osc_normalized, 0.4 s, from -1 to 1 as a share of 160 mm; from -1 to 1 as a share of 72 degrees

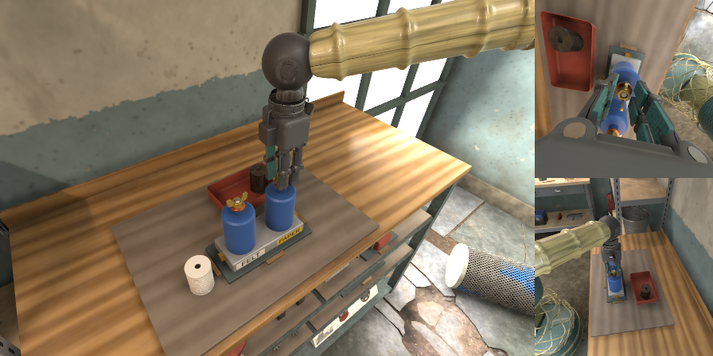R 676 71 196, -1 0 -100, -98 -21 1, 29. Camera 247 271 593, 71 -27 -65, -35 -94 1

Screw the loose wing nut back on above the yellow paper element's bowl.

[-0.005, 0.001, 0.001, -0.002, 0.002, -0.553, 0.83]
